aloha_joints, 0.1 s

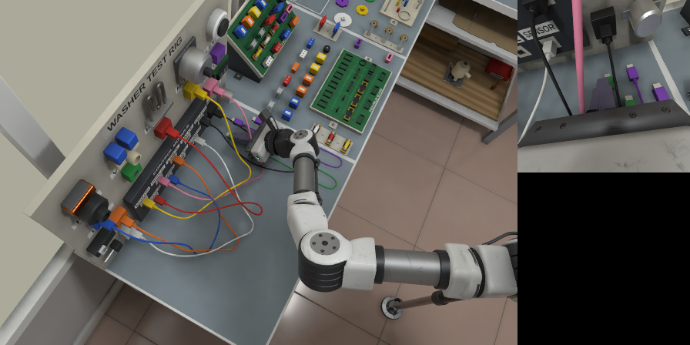R joints -45 83 119 95 -16 -60 76, 900 42 37, 78 23 -58, 28 -96 0, 0. Torso joints 683. Camera 544 465 1095, 21 -34 -92, -72 -69 9
[-0.780, 1.440, 2.072, 1.651, -0.274, -1.040, 1.329, 0.00, 0.683]

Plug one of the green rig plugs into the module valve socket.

[-0.759, 1.420, 2.070, 1.612, -0.257, -1.027, 1.320, 0.24, 0.683]
